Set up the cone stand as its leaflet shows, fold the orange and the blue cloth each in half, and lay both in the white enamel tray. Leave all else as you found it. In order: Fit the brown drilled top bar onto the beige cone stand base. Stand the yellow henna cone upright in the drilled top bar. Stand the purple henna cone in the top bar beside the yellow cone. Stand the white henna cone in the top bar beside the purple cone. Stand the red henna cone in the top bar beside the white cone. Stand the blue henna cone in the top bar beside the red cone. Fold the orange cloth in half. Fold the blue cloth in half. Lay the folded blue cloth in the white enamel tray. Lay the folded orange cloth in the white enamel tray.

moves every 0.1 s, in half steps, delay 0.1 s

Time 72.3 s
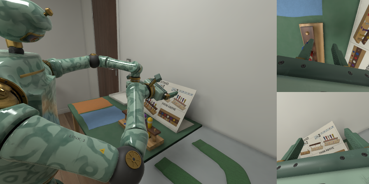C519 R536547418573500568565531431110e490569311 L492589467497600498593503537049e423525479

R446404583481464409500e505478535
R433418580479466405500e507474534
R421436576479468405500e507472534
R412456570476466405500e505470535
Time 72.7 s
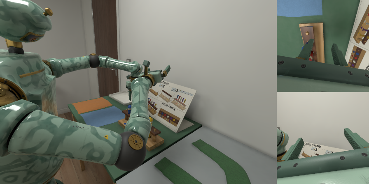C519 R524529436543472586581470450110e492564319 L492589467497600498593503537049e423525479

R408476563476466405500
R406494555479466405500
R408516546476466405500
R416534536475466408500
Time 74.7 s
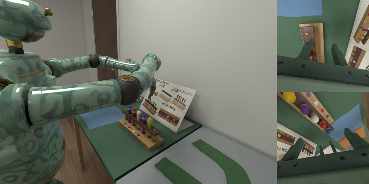C519 R501571427477594525403482481110e488533347 L492589467497600498593503537049e423525479

R538500460477480477500e490484514
R531496464481482479500e494486509
R526494467483486482500e495488506
R521494474485488486500e496492508
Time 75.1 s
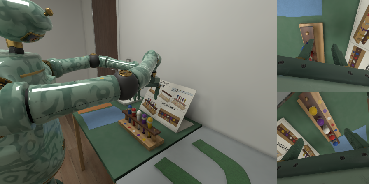C519 R509571419491599507405494468110e486530349 L492589467497600498593503537049e423525479

R516494481489492491500
R511496488491494494500
R506496491495496496500
hold
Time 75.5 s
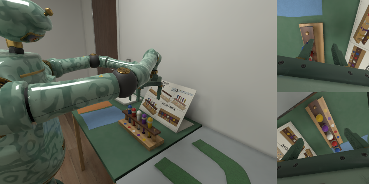C519 R513570415497600499407497463110e485528351 L492589467497600498593503537049e423525479

hold
R498500501
hold
hold
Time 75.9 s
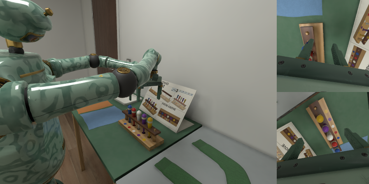C519 R513570415497600499407497463110e485528351 L492589467497600498593503537049e423525479

B500504501
B500510504
B499517506
B498524509
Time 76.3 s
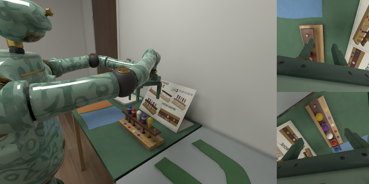C519 R512570418497600499407497462110e485528353 L491589470497600499593503537049e422525481

B498531511
B498537513
B498541515
B498546517
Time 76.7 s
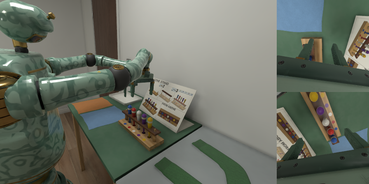C519 R503570435497600499409497459110e479528367 L480589486497600498591503541049e413525493

B497550518
B497554519
B497556520
B497558521
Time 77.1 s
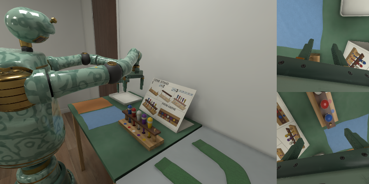C519 R489570462498600499411497454110e469528391 L463589511497600498589503546049e396525514

B496559521
B496559521
B496558521
B497556520
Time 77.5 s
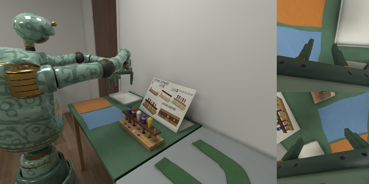C519 R471570491498600498414497449110e455528419 L442589538497600498586503551049e375525537

B497553519
B497550518
B497547517
B498542515
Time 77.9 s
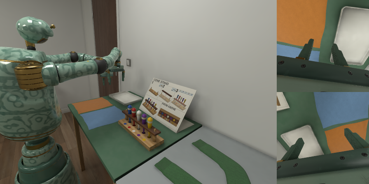C519 R453570515498600498417497444110e441528444 L422590562498600498583503556049e354525557

B498537513
B499531511
B499524509
B499517507
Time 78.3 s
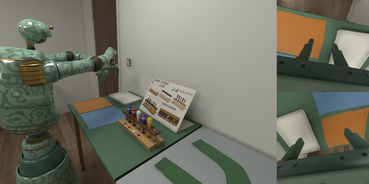C519 R440570532498600498419497441110e431528461 L408590577498600497581503559049e339525570

B499511504
hold
hold
hold
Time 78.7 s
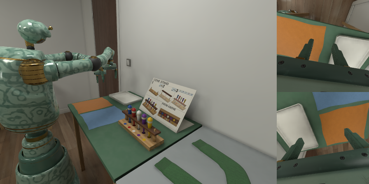C519 R437570536498600498420497440110e427528466 L404589580498600497580503560049e334525574

hold
hold
hold
hold
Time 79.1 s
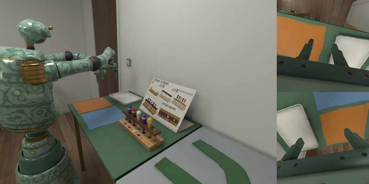C519 R437570536498600498420497440110e427528466 L404589580498600498580503560049e334525574

hold
R500504500 L499506498e499514503
R500520500e507526503 L500520500e498542508
R500538500e514546503 L500538500e499566513
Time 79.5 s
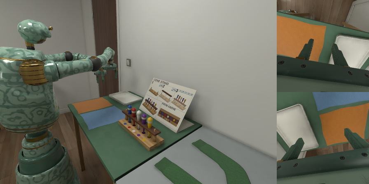C519 R437571535498600498420497440110e427529466 L404590580498600498580503560049e334526574

R503552501498500501500e520556501 L501552502e499574513
R503550501e522554500 L501552502e500570514
R500546500e525550497 L499546498e500566514
R499544498e527546496 L499542498500500500500e500562514
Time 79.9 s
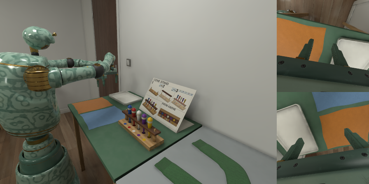C519 R438582536497600498420496440110e431540466 L404601580497600498580504560049e334541577

R498540497e527542496 L499540498e500558514
R498532497e527534496 L499534498e499552516
R496518498502500499500e522520497 L497520499e497540514
Re512502497 L497502499e497520507
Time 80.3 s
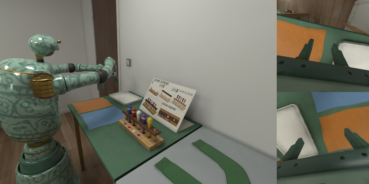C519 R437590535497600498420497440110e437549466 L404610580497600498580504560049e333553580

hold
R498496497
L499502498500500500500
hold
